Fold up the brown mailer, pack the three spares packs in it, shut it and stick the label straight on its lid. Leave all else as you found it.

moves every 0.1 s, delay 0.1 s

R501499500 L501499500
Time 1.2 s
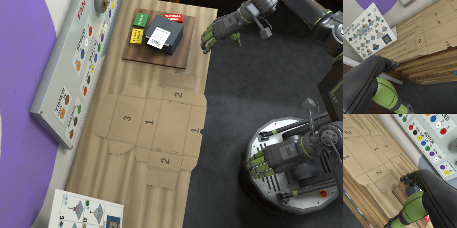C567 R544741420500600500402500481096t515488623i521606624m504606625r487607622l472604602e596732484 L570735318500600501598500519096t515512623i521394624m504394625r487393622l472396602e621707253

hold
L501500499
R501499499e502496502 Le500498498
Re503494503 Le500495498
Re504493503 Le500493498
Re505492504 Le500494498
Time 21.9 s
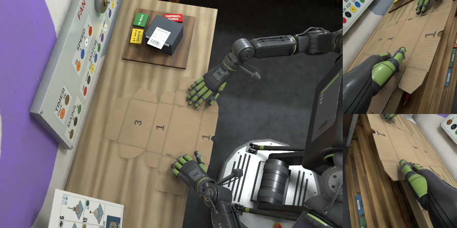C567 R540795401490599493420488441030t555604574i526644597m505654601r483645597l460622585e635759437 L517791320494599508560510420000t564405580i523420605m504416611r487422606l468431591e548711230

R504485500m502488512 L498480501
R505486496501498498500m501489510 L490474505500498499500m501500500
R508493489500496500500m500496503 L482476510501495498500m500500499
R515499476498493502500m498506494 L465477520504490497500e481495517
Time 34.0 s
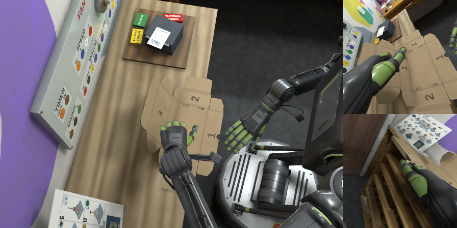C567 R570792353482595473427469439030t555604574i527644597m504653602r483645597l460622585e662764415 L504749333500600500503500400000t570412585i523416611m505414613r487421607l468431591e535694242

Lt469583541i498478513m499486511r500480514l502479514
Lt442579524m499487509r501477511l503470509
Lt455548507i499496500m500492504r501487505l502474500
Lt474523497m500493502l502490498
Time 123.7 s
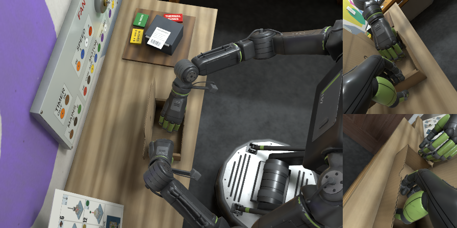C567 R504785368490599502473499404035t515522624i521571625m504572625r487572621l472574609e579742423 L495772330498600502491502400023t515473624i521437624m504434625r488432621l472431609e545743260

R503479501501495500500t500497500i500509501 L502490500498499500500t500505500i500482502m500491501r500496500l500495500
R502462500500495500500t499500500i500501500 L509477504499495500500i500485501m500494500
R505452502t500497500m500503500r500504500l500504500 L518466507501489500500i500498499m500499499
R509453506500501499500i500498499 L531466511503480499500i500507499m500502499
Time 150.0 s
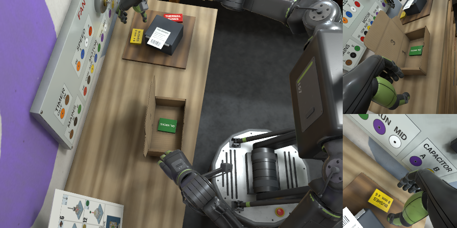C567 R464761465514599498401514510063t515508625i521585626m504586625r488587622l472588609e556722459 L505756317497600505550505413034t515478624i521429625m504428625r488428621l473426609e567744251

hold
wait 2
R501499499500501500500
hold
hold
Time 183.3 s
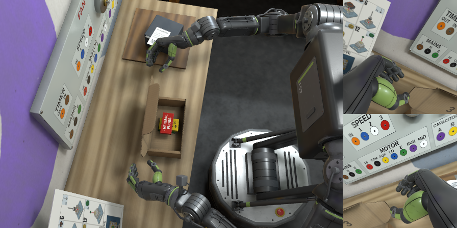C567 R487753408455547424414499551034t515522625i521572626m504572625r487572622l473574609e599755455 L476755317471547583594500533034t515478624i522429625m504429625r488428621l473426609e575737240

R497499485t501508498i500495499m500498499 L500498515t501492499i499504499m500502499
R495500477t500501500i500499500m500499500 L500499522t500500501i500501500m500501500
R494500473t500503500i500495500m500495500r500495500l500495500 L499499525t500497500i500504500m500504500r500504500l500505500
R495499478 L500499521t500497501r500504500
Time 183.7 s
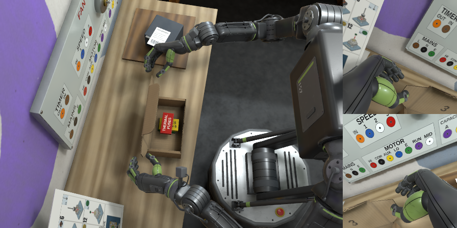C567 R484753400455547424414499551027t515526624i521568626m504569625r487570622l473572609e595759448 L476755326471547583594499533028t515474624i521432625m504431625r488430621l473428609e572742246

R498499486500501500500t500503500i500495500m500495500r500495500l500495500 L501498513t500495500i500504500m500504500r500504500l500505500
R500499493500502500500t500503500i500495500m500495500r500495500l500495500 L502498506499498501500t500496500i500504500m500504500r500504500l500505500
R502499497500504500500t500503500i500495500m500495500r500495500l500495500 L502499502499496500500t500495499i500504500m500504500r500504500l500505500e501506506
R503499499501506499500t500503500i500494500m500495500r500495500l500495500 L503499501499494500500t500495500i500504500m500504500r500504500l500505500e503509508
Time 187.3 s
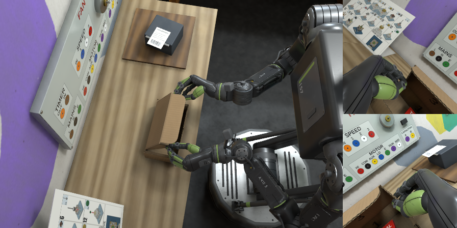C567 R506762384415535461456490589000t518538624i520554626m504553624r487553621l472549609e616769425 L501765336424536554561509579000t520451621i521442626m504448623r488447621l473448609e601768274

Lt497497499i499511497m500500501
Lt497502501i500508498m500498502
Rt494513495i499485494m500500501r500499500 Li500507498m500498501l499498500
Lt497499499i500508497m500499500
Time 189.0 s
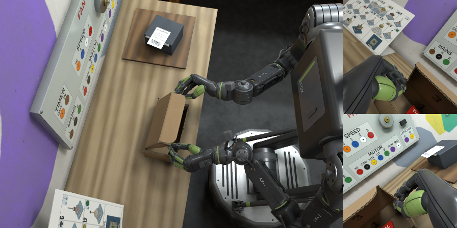C567 R506763385415535461455490589000t515538623i521554626m504553625r487550621l472549609e616769425 L501766336425537555562510578000t516456623i521445626m504447625r488446621l473449609e601768274

L499500500t499500500i500503499m500499500r500499500
Ri498487495r500499499
Lt500499500
Lt500498499i500503498
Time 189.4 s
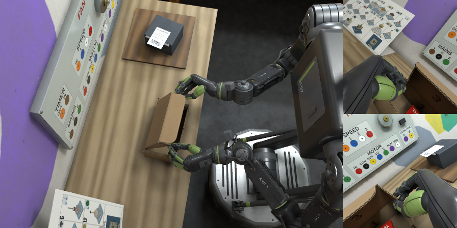C567 R506763385415536461456491589000t515538623i523554627m504553625r488549620l472549609e616769425 L501766337425537555562510578000t515457624i521446626m504446625r488445621l473449609e601768274

L498501499t501496498i500504498m500501499
L497501499t500499500i500503499m500501500r500499500
Lm500500501
hold
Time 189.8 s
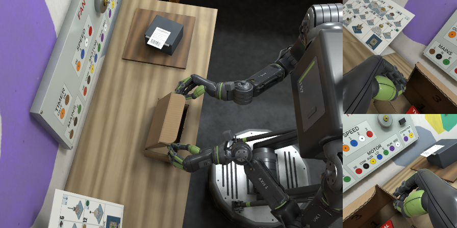C567 R506763385415536461456491589000t515538623i523554627m504553625r488549620l472549609e616769425 L500766336425537555562510578000t515457624i521446626m504446625r488444621l473449609e601768274

Lt500499499
Rt497510497 Lm500500499r500499500
Rt499505499i498494498m500499500 Lt500501500i500500499m500498500r500498500l499498501
R499506496t500499500i500501500m500501500 L499499500t500509501i500493500m500491500r500493501l497490501
R499505496t500498500i500502500m500502500r500503500l500503500 L499498500t500517501i500485501m500487500r500488501l500485501
R499500498t500496499i501505500m500504499r500505500l500505500 L500497500t500517500i500486500m500487500r500488500l500484500
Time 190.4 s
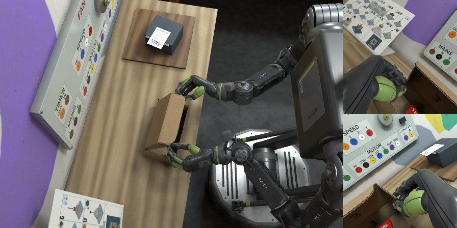C567 R506765384416537461455491589004t515537624i523556627m504555625r488549620l472550609e616769425 L500766336425537555562510578012t515466624i521438626m504438625r488436622l471440610e600768274

R501497499t500488500i501513499m500512500r500515501l500516500 L501496500t500511500i499490499m500491500
R502496500t500488501i499518498m500513501r500518501l500520500 L502495500i500496499l501493499
R505496499i498516497m500511501r500514501l500515500 L506495498i500499500
R510495499t500496500i497504499r500508500l500508500 L511495496
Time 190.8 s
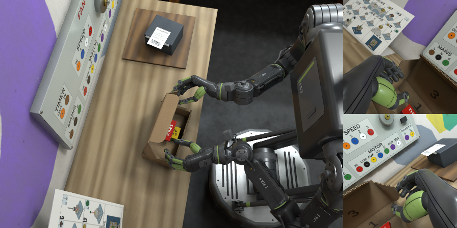C567 R507763383416537460454491588031t515525624i523574625m504568625r487568621l472570609e617769425 L501764336425537555562510578032t515476624i521429625m504429625r488429621l473428609e601768273

R514495499i498497501r500503500 L513495495500499500500
R515495499i499495501e510498505 L513495494
R512491511500495495500e503494522 L505494488500505498500
R508486527500488488500e493485548 L493492478498515495500
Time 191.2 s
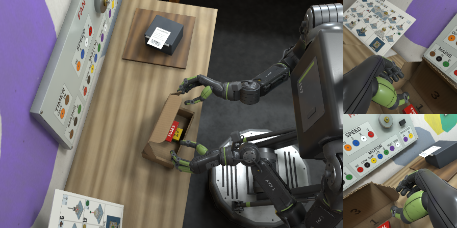C567 R513761385418540458452492587032t515524624i521571626m504570625r487571621l472573609e620768428 L506762333427538557564509577032t515477624i521430625m504429625r488429621l473427609e604766269

R505485527500487487500e488481553 L484491470497523492500
R502490516500491491500 L480491467496527489500
R501495507500496495500 L482492468496524490500
L489494478498514494500
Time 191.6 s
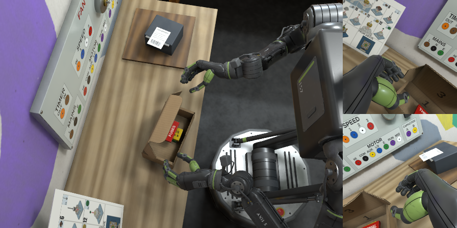C567 R515757392431550448440500580032t515524624i521571625m504570625r487571621l472573609e617762445 L499759320455548575586502550032t515477624i521430625m504429625r488429621l473427609e591743239

R501499501 L496497490499506497500
R501500502500500500500 L500498498
L500499500
hold
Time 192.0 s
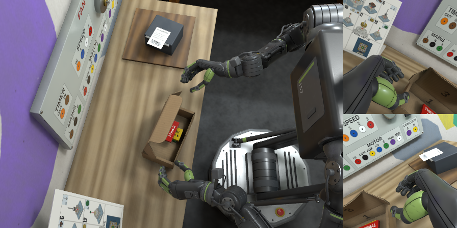C567 R515757393431551448440500580032t515524624i521571625m504570625r487571621l472573609e616762445 L498758317461550577589500546032t515477624i521430625m504429625r488429621l473427609e589737235

R500499500
hold
hold
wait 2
L502499502
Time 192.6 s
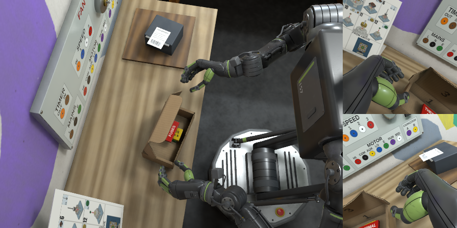C567 R515757392431551448440500580032t515524624i521571625m504570625r487571621l472573609e616762445 L498758317460550577589500546032t515477624i521430625m504429625r488429621l473427609e589738235

hold
hold
hold
R502500498499504501500 L496501500501500500500
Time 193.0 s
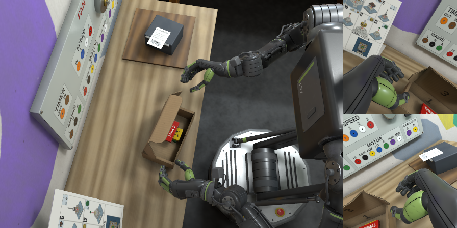C567 R515757392431551448440500580032t515524624i521571625m504570625r487571621l472573609e616762445 L498758318460550577589500546032t515477624i521430625m504429625r488429621l473427609e589738235

R504501494499509501500 L491503500501499501500
R505502490499513502500 L487505500502497501500
R503501488499514502500 L484505501502497501500e492510509
R498500489499509501500 L483502505501498501500e488508510
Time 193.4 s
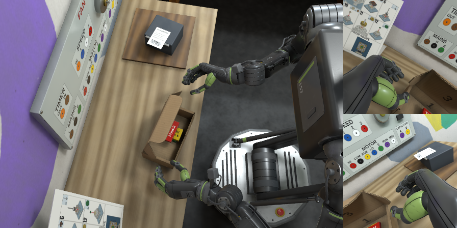C567 R516758389422548459454500589032t515524624i521571625m504570625r487571621l472573609e619768430 L493760318458548577588500548032t515477624i521430625m504429625r488429621l473427609e587741238

R492498490500504501500 L484498510e486507511
R484496491 L485495515e484508513
R480496491 L487495519500500500500e482509515
R481496493 L490494518e485508513
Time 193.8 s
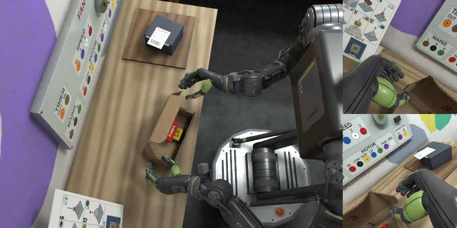C567 R510757385420547462457500590032t515524624i521571625m504570625r487571621l472573609e612770422 L486759324457547577587500549032t515477624i521430625m504429625r488429621l473427609e581745244

R486497495t500504500i500495500m500495500r500496500l500495500e479500500 L494495514t500495500i500504500m500504500r500505500l499505500e489505511
R493498496e485499504 L498497508
R498498498500500499500t500504500i500495500m500495500r500496500l500495500 L501498504t500495500i500505500m500504500r500505500l500505500
R501499499t500503500i500494500m500495500r500496500l500494500 L503499502499500500500t500496500i500505500m500504500r500505500l500505500
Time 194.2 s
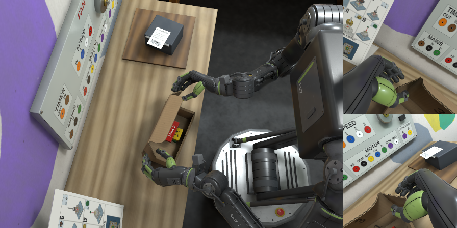C567 R506756383421548462457500590023t515527624i521566626m504565625r487567621l472568609e606770422 L484758328457547577587500549024t515472624i521434625m504433625r488434621l472432609e578746247

R502499499500499499500t500503500i500495500m500495500r500496500l500494500 L503499502t500496500i500505500m500504500r500505500l500505500
R502499499501499499500t500503500i500494500m500495500r500496500l500494500 L502498502498500499500t500496500i500505500m500504500r500505500l500505500
R502499499501500499500t500504500i500494500m500495500r500496500l500494500 L502499501t500496500i500505500m500504500r500505500l500505500
Rt500504500i500494500m500494500r500496500l500494500 L502499501t500496500i500505500m500504500r500505500l500505500
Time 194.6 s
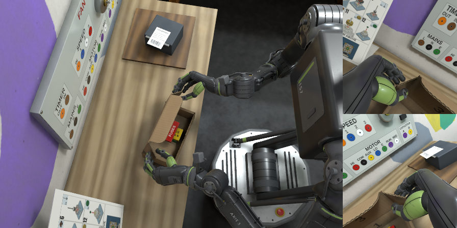C567 R506756382422550462457500590013t515531624i521558626m504559626r487562621l472560610e606770421 L485758328458549576587500549013t515467624i521440625m504438625r488440622l472439609e577746247

R502500500500500499500t500504500i500494499m500494499r500496500l500494500 L502500501499500500500t500496500i500505500m500505500r500505500l500505500
Rt500504500i500494499m500500499r500496500l500495500 Lt500496500i500505500m500505500r500505500l500505500
Rt500504500i500496500r500496500 Lt500496500i500501500m500505500r500505500l500505500
R499499501500499500500t500504500i500501500r500495500 L502498501500499500500t500496500m500505500r500504500
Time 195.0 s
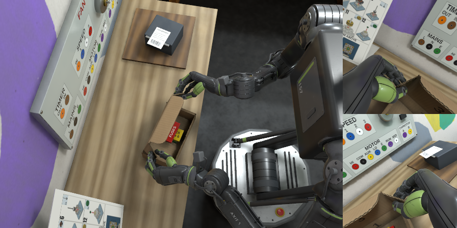C567 R507756382422550462457500590004t515536624i521552626m504557625r487557621l472553610e606771421 L485758328458550576587500549003t515462624i521445626m504444625r488447622l472445609e577746247

R497499502500498500500t500504500r500495500 L503498502500497500500t500495500m500505500
R494498505500495500500t500502499i500497499r500494500l500498500 L504498503500495500500t500496498i500504499m500500499r500503500l500502500
R491498507500493500500t501509497i500493498m500498499r500498499 L506498504500493500500t501490496i499507498m500502498
R488498509500491500500t501515494i499490497m500497499r501497499 L506498504500491500500t501484493i499510496m500504497r500503499
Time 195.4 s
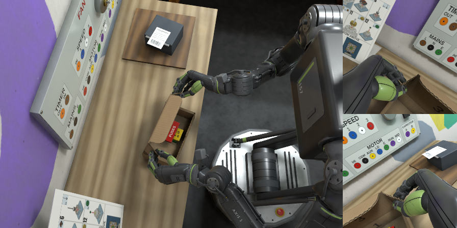C567 R504756383425551457451500587002t515537624i521551625m504557625r487552622l472551610e604770425 L487758329452550572584500555000t515461624i521445626m504446625r488449622l472448609e578749250

R487499510500490500500t502517494i499491497m500496499r501497499 L507498505500490500500t501483494
R487499510500491500500i499490496r501497499 L507498505500491500500t501484494r500503499l500501500
R488499508499492500500 L506498505500492500500
R491499506499493500500 L505498503501493500500e500508512
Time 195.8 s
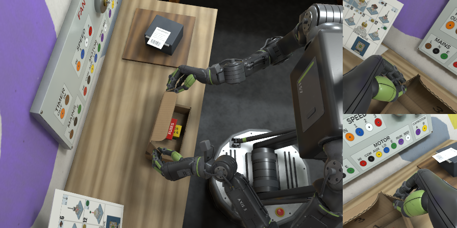C567 R498756387432551447439500579000t515538624i521551625m504554624r488552622l472551610e600766435 L489758330443550565576500565000t515460624i521446625m503446625r487450622l472449609e580755257

R493499504500495500500 L503498502501494500500
R496500503500497500500 L502500502
R499502501 L500501502
R500502499500501500500e500499500 L500502502
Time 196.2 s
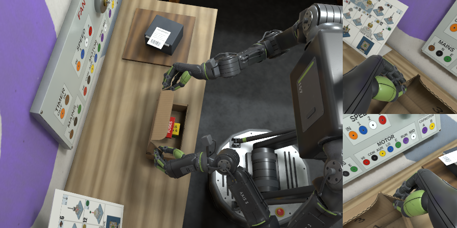C567 R496756388435550444435500576000t515538624i521550625m504554624r488553622l472551610e599765439 L490758331440550562572500569000t515460624i521446625m503447624r487450622l472449609e580757260

R500502497500503500500 L500501502500499500500
R501502494500507500500 L500500504500498500500
R502502491500510500500 L500500506501497500500
R502501489500510500500 L500500506501497500500
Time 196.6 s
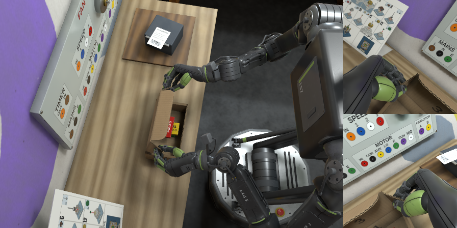C567 R497756386429550450442500582000t516539624i521552626m504554624r488552621l472551610e599767432 L489758332438550561570500571000t516460624i521445625m503447624r487451622l472449609e580758263

R501501489500510499500 L500499506500497500500
R499501489500509499500e493505478 L500499508500497500500
R499501488500507500500e490502485 L500499509
R499501488500505500500t500514495e490501490 L501500509501499500500
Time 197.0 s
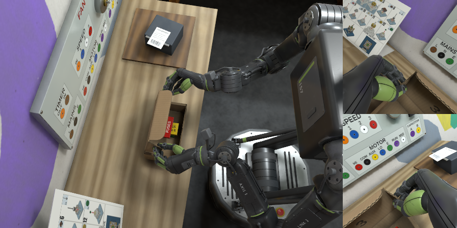C567 R496756384423551460454500589000t517539624i521554626m504554624r488550621l472551610e596769424 L489758334435550557566500575000t517460624i521443626m503446625r487452621l472449609e579760267

R500502488499503500500e491500492 L501501509t499485494i499512496
R500502487499501500500e492499496 L502502509
R500503488e492499498 L502502509
R499502490500499499500t498512495i499484494e494499499 L502502508500502499500t497486494
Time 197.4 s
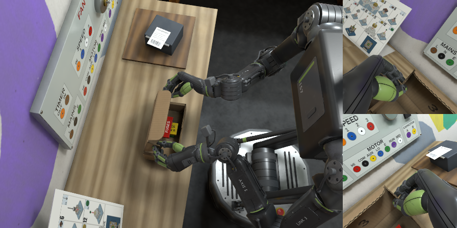C567 R496756382421550464459500591000t517540624i521557627m504554624r488550621l472551610e594769422 L489758335433549556564501577002t517460624i520441626m503445625r487452621l472449609e579762269

R499502491
hold
hold
R500502491499499500500e496500498 L502502506501502499500
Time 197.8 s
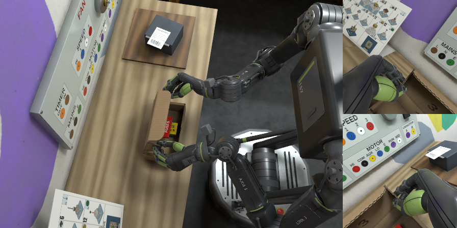C567 R496757382421551465460500591001t517540624i523557627m504554624r488550621l472551610e593768422 L489758335433550555564501577002t517460624i520441626m503444625r487452621l472449609e579762270

R501502489499501500500t497509496i497484494e493500496 L502502505501501499500t496489496m501505498
R501502488500503499500t496507498i498485495r500501500e491499492 L502502505501499499500t495490496i501513496
R500502487500505499500t496506498m500500499e491499488 L502502504501498499500t495492497i501512496
R500502489500504499500t497506498i499485495m500501500e493500487 L502501504501498500500m501504498
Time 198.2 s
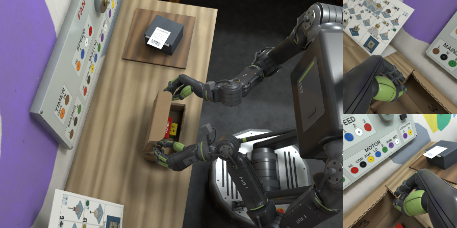C567 R497757380419551471467500594002t516539624i522558627m504554624r488551621l472551610e590768420 L490759334431550552560500580003t516460624i521441627m504445625r487452621l472449609e579763272

R500501490499503500500t497505498i498485495e496501489 L502501504t495493497
Ri498486495r499501500 L502500504500501500500i499511497m500503499
Rt498505498 Lr500499500
hold
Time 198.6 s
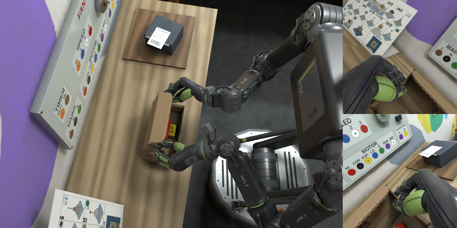C567 R497757379417550475471500596003t516538624i522558627m504555624r487551621l472551610e589768417 L490759334429550550558500581003t515461624i521441627m504445625r487452621l472449609e580763273

Lt497493498
hold
Rt498505498
R501501494 Lt497492497
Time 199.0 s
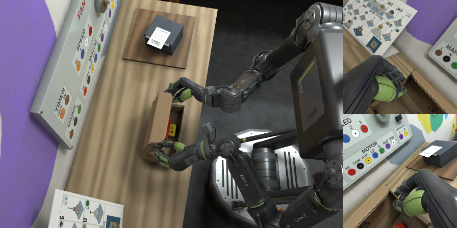C567 R496757379417550475471500596003t516538624i521558627m504555624r487552621l472551610e589768417 L490759334429550550558500581004t515461625i521441627m504445625r487452621l472449609e580763273

R501502494t498506498 L502501505t497491497
R502503493500498500500i499486495 L503502506
R503504492500498501500 L504503506501502501500i500512496
R504505492500498501500 L505505506501502502500
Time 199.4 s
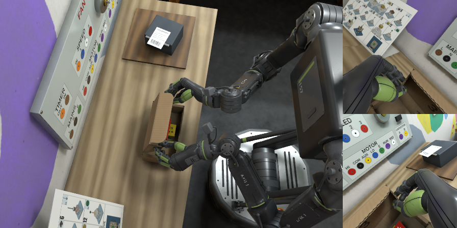C567 R497758378417549475471499596004t516538624i522558627m504555624r487552621l472551610e590769417 L491759334429549550558501581004t515462625i521440627m504445626r487452621l472449609e581763273

R504507493500498503500 L505507506501502503500
R504509493501498504500 L506508506501502504500
R505510493501498504500 L506509505501502504500
R505510493501497504500 L506510505501503504500e508500493
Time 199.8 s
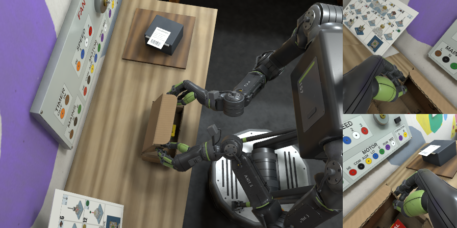C567 R499760378414545476471496596005t516537624i522559627m504555624r487552621l472551610e593769418 L493762334426544550557503582004t515462625i522439627m504445625r487452621l472449609e585765272

R505510494500495504500 L505510504501505504500
R505510495500494503500 L505510503500506503500
R504509496501494503500 L505509502500506503500
R504509497501494502500t500506498 L504509500500507503500m500501500
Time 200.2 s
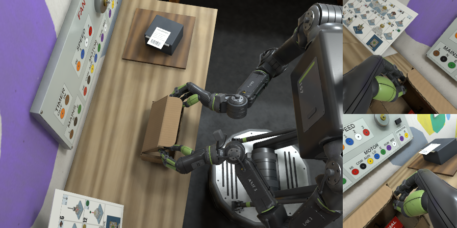C567 R502763377412539472467493594005t515537624i522559628m504555624r487552621l472551610e597769423 L495765334425539554560507579005t515462625i522439627m504446625r487452621l472449609e589764267

R505508498501493502500 L503508497500507503500
R505507499501493502500 L503507494499506502500
R503505499 L502505495499505501500
L501503498t501491497
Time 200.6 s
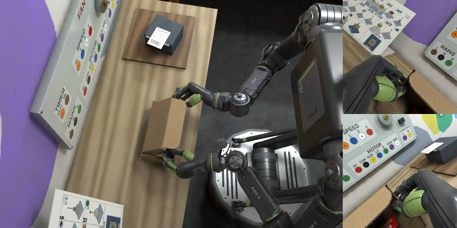C567 R503765378413537467462491592005t515537624i522558627m504555624r487552621l472551610e600768428 L496767331428536559565510575003t513462625i522441627m504445626r487452621l474450609e591761261

R501501497
hold
Rt502508498
hold
Lt502493498i499509497
L501499501t501498499i500503499m500501500
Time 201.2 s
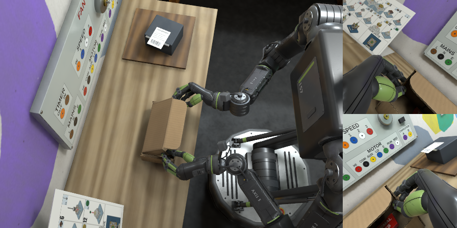C567 R503765378413537467461491592004t515537624i522558627m504555624r487552621l472551610e600768429 L496767331428536559566510574003t513462624i522441627m504445626r487452621l473450609e592761261

Rt501506498 Lt500501500i500499500m500499500r500499500l500499500
L502498501t499503500i500497500m500496500r500496500l500496500
L503497501t499505500i500495500m500494500r500494500l500495500
Ri498487496 L506497499t500514499i500488498m500488499r500480501l500478500
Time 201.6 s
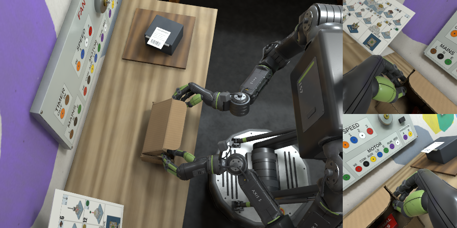C567 R503765378413537467461491592004t516537624i522556627m504555624r487552621l472551610e600768429 L497767331428537560566509574011t513465625i522437627m504442626r487448621l473446609e592761260

R501501497500499500500 L510498497t501511500i499489498m500489500r500483501l500483500
L515499495t502507500i498492498r500489500l500490500e510496491
R501500498 L518500492i499500499r500496500l500497500e512494488
L516498484i500504500e513490482
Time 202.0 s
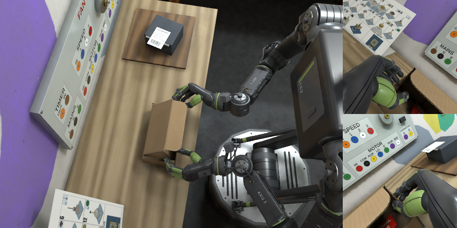C567 R503765378413537467461491591004t516536624i521555627m504555624r487552621l472551610e600768429 L503767329429537560567510574032t515476624i521426625m504431626r487431622l472429610e596759257

L513497476t500506500i500498501m500494500r500494500l500493500e513485476
L508494474500501500500t500509500i500493501m500491500r500491500l500491500
L503491477499503498500
L497486483495510494500r500496500
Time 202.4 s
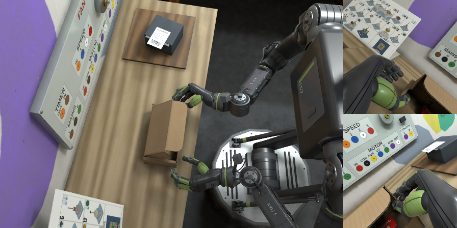C567 R503765377413537466461491591004t516536624i521555627m504555624r487552621l472551610e600768429 L506764318430538561568509573046t515483624i521422626m503423626r487423622l472420610e600752246

R500500500 L492481490490518490500
L490480494488522488500
L490482496487523487500
L490482497486523487500
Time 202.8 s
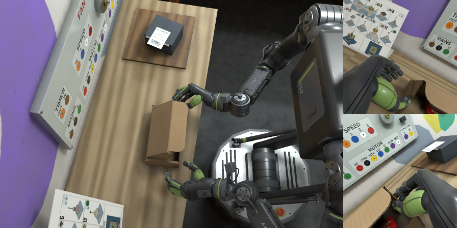C567 R503765377413537466461491591003t516536624i521554627m504555624r487552621l472551610e600768428 L503757315457557570587506548048t515485624i521422626m503422626r487422622l472420610e588731231

L490482499485524488500
L489483502485525489500
Rt499508498 L487483508484527492500
L484483515483531494500
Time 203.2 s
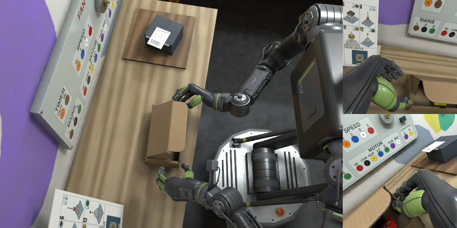C567 R503765377413537466461491591003t516536624i521554627m504555624r487552621l472551610e600768428 L499750316492576564599499513048t515485624i521422626m503422626r487422622l472420610e575715228

L482483525483533496500
L483484534484534498500
L488487540487529500500
L495492540491520501500
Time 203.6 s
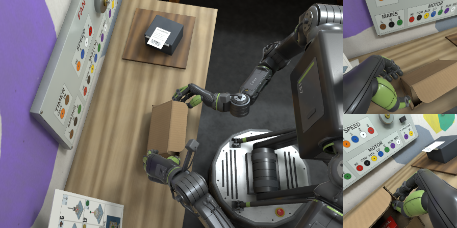C567 R503765377413537466461491591003t516536625i521554626m504555624r487552621l472551610e600768428 L493745328521588542595492468048t515485624i521422626m503422626r487422622l472420610e554713241

L503499541495510501500e472500528
L510506544498504501500e479504525
L512511541
L509513531
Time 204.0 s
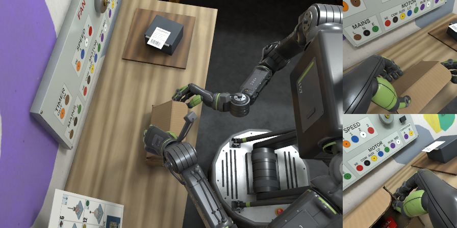C567 R503765377413537466461491591003t516536625i521554626m504555624r487552621l472551610e600768428 L496747346525590535591491459048t515485624i521422626m503422626r487422622l472420610e544715253

L506515519
L504516512
L503514507
L501509503
